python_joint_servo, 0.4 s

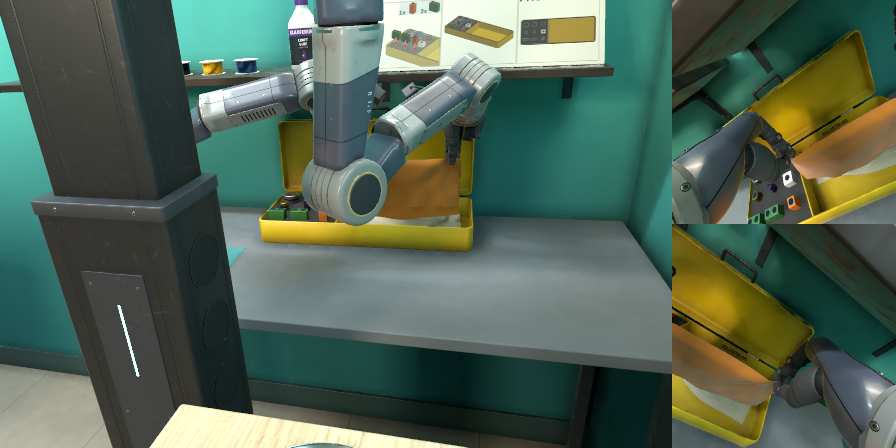R joints -21 1 57 107 34 -68 -38, 459 -325 201, 25 8 -96, 97 3 26, 0, tips 14 34 124, 22 47 124, 6 48 125, -10 43 56, -22 41 51. L joints -15 30 -58 86 -24 -84 75, 450 -117 200, 26 -5 -96, -97 -3 -26, 0, tips 11 -41 122, 24 -46 124, 6 -52 123, -10 -43 56, -22 -42 51. Torso joints 661. Base. Camera -551 -370 480, 88 27 -39, 26 -96 -6
right.servo_j([-0.375, 0.015, 0.991, 1.872, 0.588, -1.187, -0.663])
right.gripper.move(0.000)
right.move_thumb(0.014, 0.034, 0.124)
right.move_index(0.022, 0.047, 0.124)
right.move_middle(0.006, 0.048, 0.125)
right.move_ring(-0.010, 0.043, 0.056)
right.move_little(-0.022, 0.041, 0.051)
left.servo_j([-0.268, 0.519, -1.020, 1.495, -0.420, -1.470, 1.318])
left.gripper.move(0.000)
left.move_thumb(0.011, -0.041, 0.122)
left.move_index(0.024, -0.046, 0.124)
left.move_middle(0.006, -0.052, 0.123)
left.move_ring(-0.010, -0.043, 0.056)
left.move_little(-0.022, -0.042, 0.051)
torso.move(0.661)
base.move(0.000, 0.000, 0.000)

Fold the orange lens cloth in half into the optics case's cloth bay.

right.servo_j([-0.391, -0.047, 0.970, 1.847, 0.603, -1.124, -0.654])
right.move_thumb(0.017, 0.053, 0.118)
right.move_index(0.021, 0.040, 0.121)
right.move_middle(0.005, 0.040, 0.121)
right.move_little(-0.021, 0.041, 0.051)
left.servo_j([-0.259, 0.503, -1.045, 1.463, -0.407, -1.446, 1.350])
left.move_thumb(0.016, -0.051, 0.119)
left.move_index(0.020, -0.038, 0.121)
left.move_middle(0.006, -0.052, 0.122)
left.move_little(-0.021, -0.042, 0.051)
